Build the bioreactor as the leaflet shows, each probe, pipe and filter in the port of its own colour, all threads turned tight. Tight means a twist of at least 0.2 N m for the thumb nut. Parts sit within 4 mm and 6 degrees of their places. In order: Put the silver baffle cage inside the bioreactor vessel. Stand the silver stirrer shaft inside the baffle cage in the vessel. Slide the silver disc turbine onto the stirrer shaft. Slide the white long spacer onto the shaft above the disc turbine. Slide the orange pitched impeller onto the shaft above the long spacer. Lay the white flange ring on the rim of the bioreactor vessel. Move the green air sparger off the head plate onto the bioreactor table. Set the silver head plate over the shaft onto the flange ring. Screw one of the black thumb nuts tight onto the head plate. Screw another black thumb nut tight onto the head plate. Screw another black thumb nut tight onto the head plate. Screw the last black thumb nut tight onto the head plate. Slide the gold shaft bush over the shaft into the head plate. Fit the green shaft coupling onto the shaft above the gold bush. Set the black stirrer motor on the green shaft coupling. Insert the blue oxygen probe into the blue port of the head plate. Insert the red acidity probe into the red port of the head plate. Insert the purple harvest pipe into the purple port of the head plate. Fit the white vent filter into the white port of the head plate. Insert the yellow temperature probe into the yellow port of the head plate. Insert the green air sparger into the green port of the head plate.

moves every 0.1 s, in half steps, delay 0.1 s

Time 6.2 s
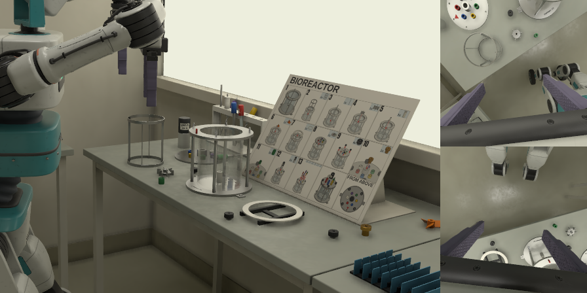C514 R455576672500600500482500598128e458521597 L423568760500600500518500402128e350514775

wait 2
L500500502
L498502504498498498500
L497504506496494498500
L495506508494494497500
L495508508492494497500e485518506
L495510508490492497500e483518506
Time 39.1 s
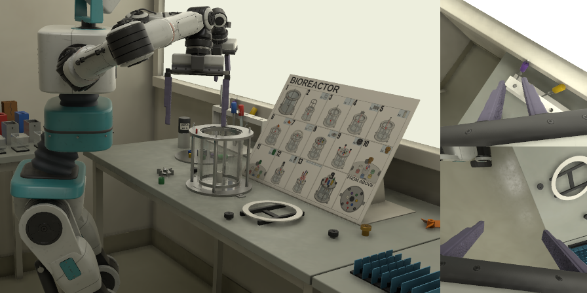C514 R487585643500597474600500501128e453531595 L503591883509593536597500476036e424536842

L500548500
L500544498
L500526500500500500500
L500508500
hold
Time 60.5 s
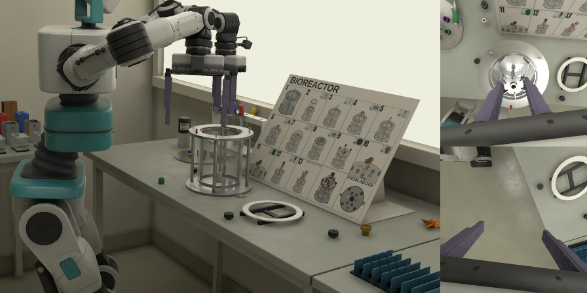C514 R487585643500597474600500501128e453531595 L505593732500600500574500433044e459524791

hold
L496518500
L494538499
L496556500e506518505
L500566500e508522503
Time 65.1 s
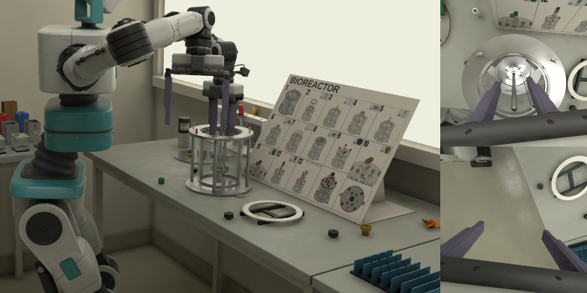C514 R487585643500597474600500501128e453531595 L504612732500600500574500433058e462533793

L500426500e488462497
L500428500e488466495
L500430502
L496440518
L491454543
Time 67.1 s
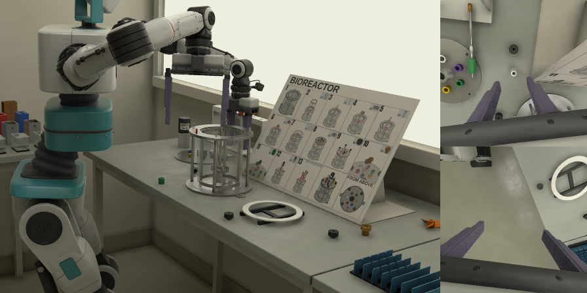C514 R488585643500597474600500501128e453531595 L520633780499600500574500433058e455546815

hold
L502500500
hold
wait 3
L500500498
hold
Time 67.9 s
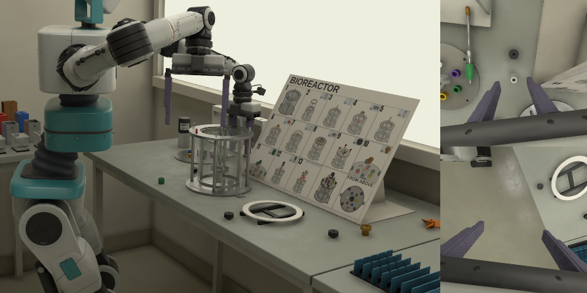C514 R487585643500597474600500501128e453531595 L521636781500600500574500433058e456549814

hold
hold
L500518500
L500536500
L500542500
L500536500
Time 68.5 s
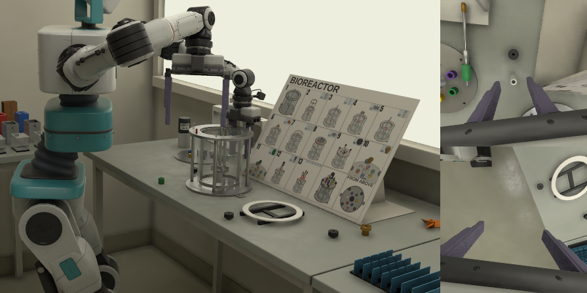C514 R487585643500597474600500501128e453531595 L521641781500600500574500433058e457551814

L500522502
hold
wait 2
L500500500500500500460
L500500500500500500460
L500500500500500500460
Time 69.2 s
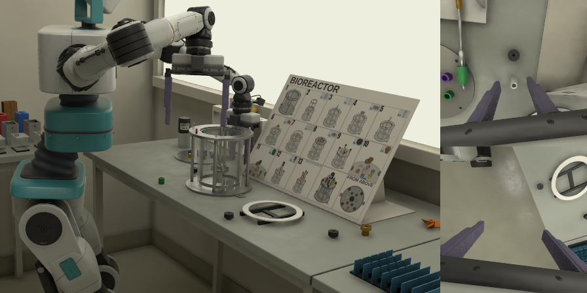C514 R487585643500597474600500501128e453531595 L521645781500600500574500433058e457554813

L500500500500500500460
L500500500500500500469
hold
hold
hold
L500488498
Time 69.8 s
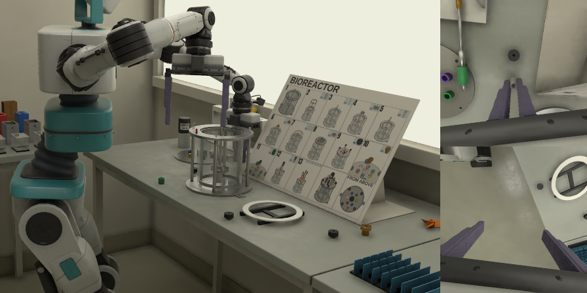C514 R487585643500597474600500501128e453531595 L521645781500600500574500433014e457554813

L500468498
L495446491e495466506
L484428478e493450505
L476416465
L470412459
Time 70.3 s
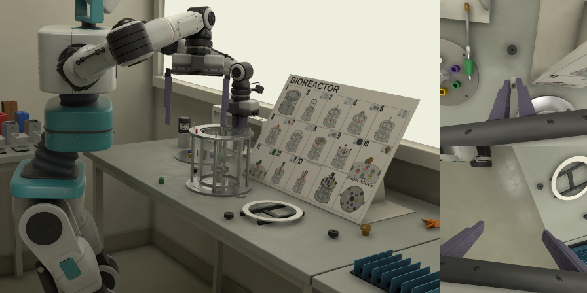C514 R487585643500597474600500501128e453531595 L519632778501600500574500433014e456547814

L470410459
L470412459
L470412457e491450491
L470412457e491450487
L471412455e494454483
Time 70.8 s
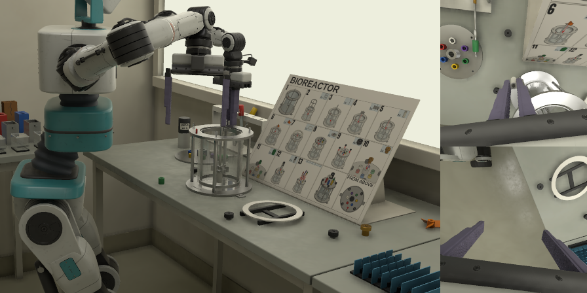C514 R488585643500597474600500501128e453531595 L511607766501600500574500433014e453533814

L473416449e497458475
L483424438e504460460
L492436423
L499446413
L501452412
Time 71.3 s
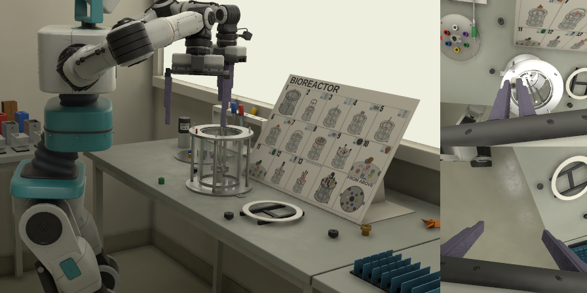C514 R487585643500597474600500501128e453531595 L506586749500600500574500433014e453522805

L502464424
L502488446
L501504470
L501506490
L500502498
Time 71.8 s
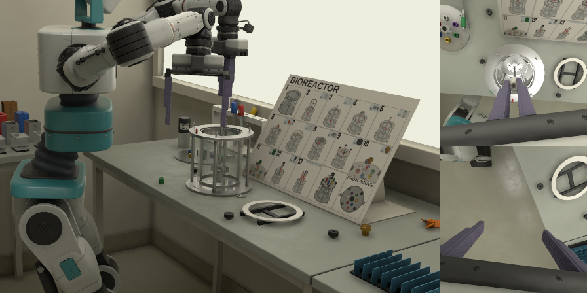C514 R488585643500597474600500501128e453531595 L506581733500600500575500433014e457520790

hold
hold
L493510493
L487518487e500498496
L491518489
L496516496
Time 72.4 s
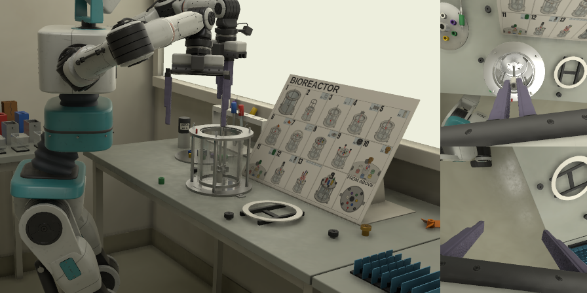C514 R487585643500597474600500501128e453531595 L504583732500600500574500433014e457520790

L500518500500500502500
L502516500
L500510500
hold
hold
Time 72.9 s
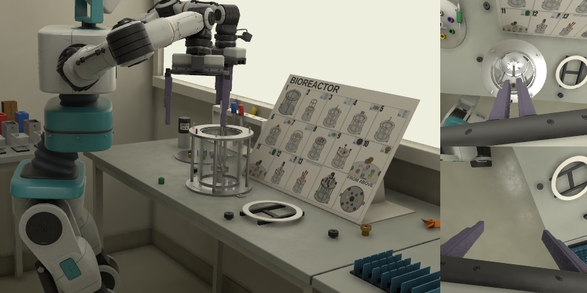C514 R488585643500597474600500501128e453531595 L504587731499600500574501433014e458521790

hold
L500522500
L500548500
L500568500
L500576500e509528507
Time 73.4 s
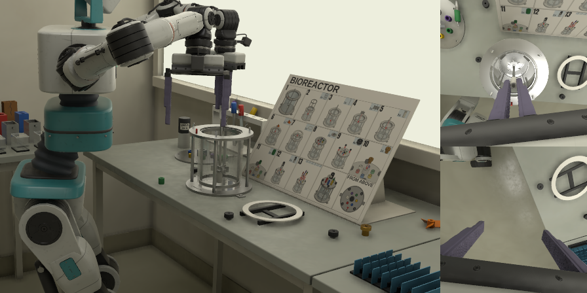C514 R487585643500597474600500501128e453531595 L504592731499600500574501433014e459524791

L500580500e510528505
L500580500e512534503
L502578500e512538501
L500572500e510534499
L500554498e506524499
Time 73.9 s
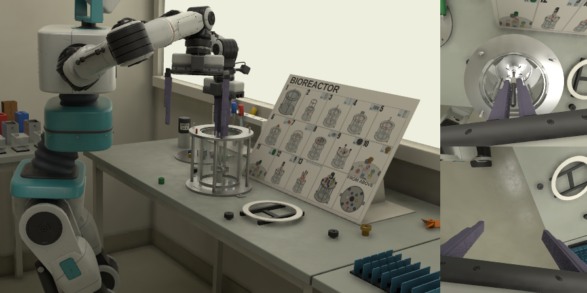C514 R487585643500597474600500501128e453531595 L504614731499600500575501433014e462533792

L500536500
L500518500
hold
hold
hold
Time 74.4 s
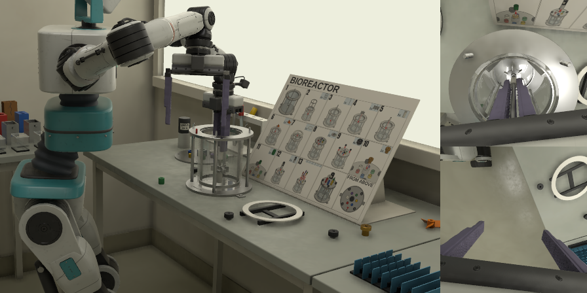C514 R487585643500597474600500501128e453531595 L504623731499600500574501433014e463537792

L500500500500500500516
hold
hold
hold
hold
L500484500
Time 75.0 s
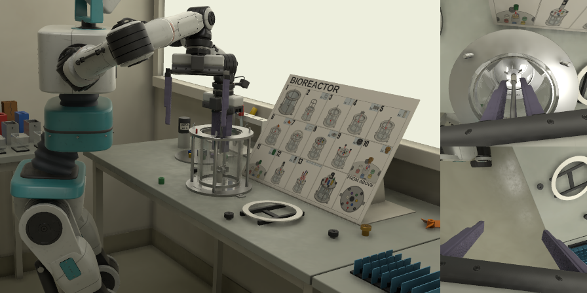C514 R487585643500597474600500501128e453531595 L504623731499600500574500433030e463537792

L500458500
L500440500
L500432500
L500426500e488462499
L500426500e486460497
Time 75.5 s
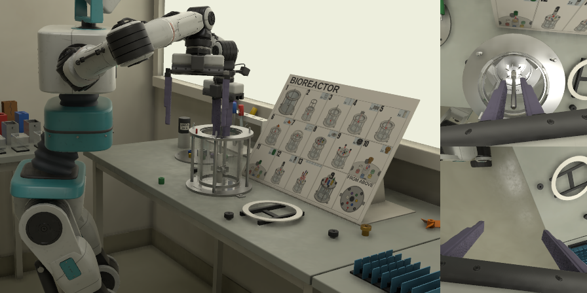C514 R487585643500597474600500501128e453531595 L504611731500600500574500433030e462532792

L500426502
L499424506500502500500
L495426526500516500500
L490430551500534500500
L486436573500548500500
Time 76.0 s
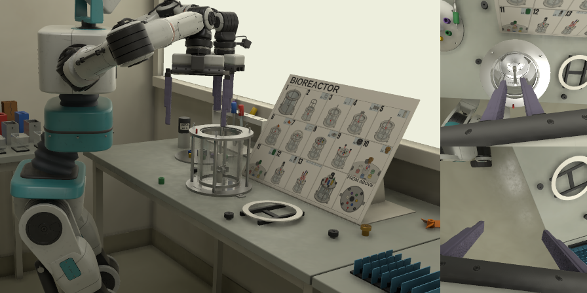C514 R488585643500597474600500501128e453531595 L504590734500600500571500429030e458523794

L485442585500556500500e467482563
L482446589500558500500
L480450590502558500500
L477468582502552500500
L475488566502542502500
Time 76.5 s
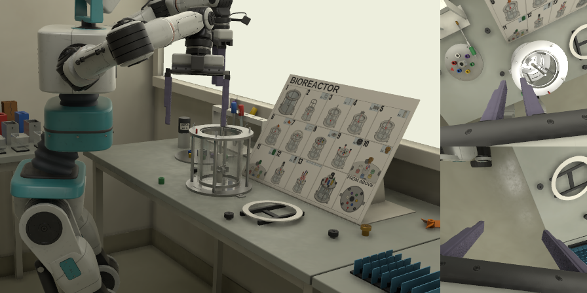C514 R487585643500597474600500501128e453531595 L499574757500600500527499404030e449519811

L481500542502526502500
L492502517
L500502502500502500500
hold
hold
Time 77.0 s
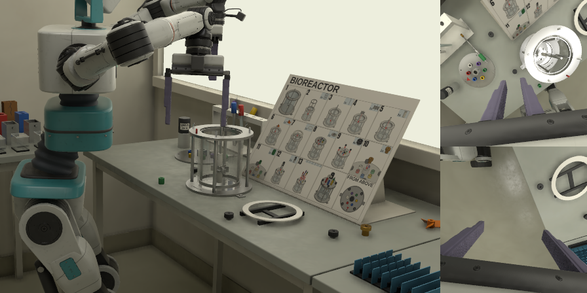C514 R487585643500597474600500501128e453531595 L495573766500600500506500400030e444521819

B500500498
B500500491
B500500483
B500500474
L500500498 B500500466
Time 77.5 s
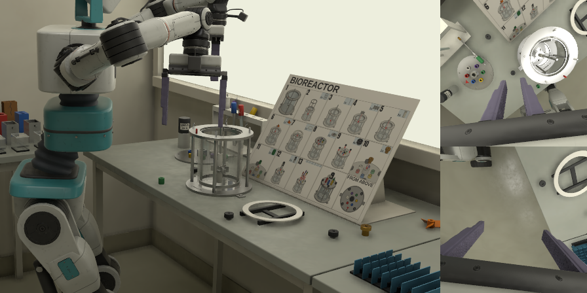C514 R485585640499597474600500497128e450531593 L497573763500600500502500400030e447521818

R498500498 B500500458
B500500451
L500498498 B500500444
B500500438
B500500433
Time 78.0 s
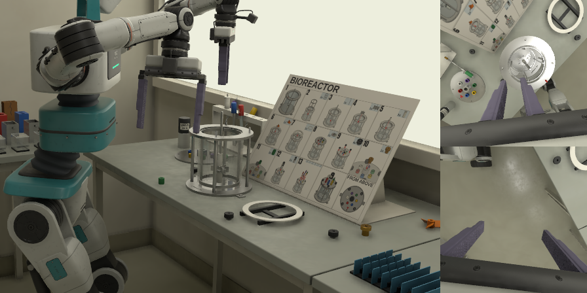C514 R469585623494597475598500479128e428531584 L505572741500600500484500401030e464521806

B500500429
B500500425
B500500422
B500500421
R498500500 B500500420
